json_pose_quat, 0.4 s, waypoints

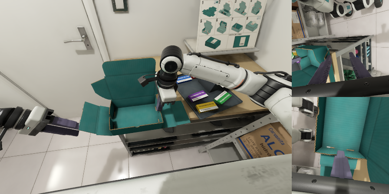R 411 -112 910, 0 4 -100, 100 1 0, 0. L 355 243 899, 1 -63 -77, -1 77 -63, 56. Base. Head -8 52. Camera 143 -10 1352, 61 -9 -79, -14 -99 0
{"right": {"position": [0.411, -0.112, 0.910], "rotation": [0.012, -0.703, -0.711, -0.015], "gripper": 0.000}, "left": {"position": [0.355, 0.243, 0.899], "rotation": [0.001, -0.005, 0.942, -0.337], "gripper": 0.056}, "base": [0.000, 0.000, 0.000], "head": [-0.139, 0.909]}

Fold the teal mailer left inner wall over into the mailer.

{"right": {"position": [0.411, -0.112, 0.903], "rotation": [0.014, -0.703, -0.711, -0.014]}, "left": {"position": [0.360, 0.185, 0.921], "rotation": [0.001, -0.004, 0.940, -0.341]}, "head": [-0.142, 0.908]}
